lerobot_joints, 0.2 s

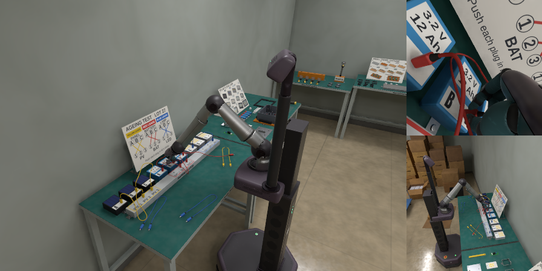R joints -17 49 2 95 -88 34 86, 627 71 62, 2 -45 -89, 100 -1 3, 0, tips 15 40 123, 16 60 126, 7 45 63, -10 43 56, -22 41 51. Torso joints 687. Base. Camera -325 1212 1040, 47 -75 -47, -85 -53 0
{"j1.pos": -16.7, "j2.pos": 49.1, "j3.pos": 2.4, "j4.pos": 94.6, "j5.pos": -88.2, "j6.pos": 34.2, "j7.pos": 86.3, "grip.pos": 0, "thumb_x.pos": 14.9, "thumb_y.pos": 40.3, "thumb_z.pos": 123.3, "index_x.pos": 15.7, "index_y.pos": 60.4, "index_z.pos": 125.5, "middle_x.pos": 6.6, "middle_y.pos": 45.2, "middle_z.pos": 63.1, "ring_x.pos": -9.8, "ring_y.pos": 43.3, "ring_z.pos": 55.9, "little_x.pos": -22.2, "little_y.pos": 41.3, "little_z.pos": 51.2, "t1.pos": 687.3, "forward.pos": 0.0, "left.pos": 0.0, "turn_left.pos": 0.0}

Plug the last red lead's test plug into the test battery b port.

{"j1.pos": -16.4, "j2.pos": 49.1, "j3.pos": 2.8, "j4.pos": 94.3, "j5.pos": -86.8, "j6.pos": 34.3, "j7.pos": 84.7, "grip.pos": 0, "thumb_x.pos": 18.6, "thumb_y.pos": 68.2, "thumb_z.pos": 109.3, "index_x.pos": 21.8, "index_y.pos": 28.6, "index_z.pos": 110.3, "middle_x.pos": 6.6, "middle_y.pos": 45.3, "middle_z.pos": 63.1, "ring_x.pos": -9.9, "ring_y.pos": 42.5, "ring_z.pos": 56.1, "little_x.pos": -21.7, "little_y.pos": 41.3, "little_z.pos": 51.9, "t1.pos": 686.7, "forward.pos": 0.0, "left.pos": 0.0, "turn_left.pos": 0.0}
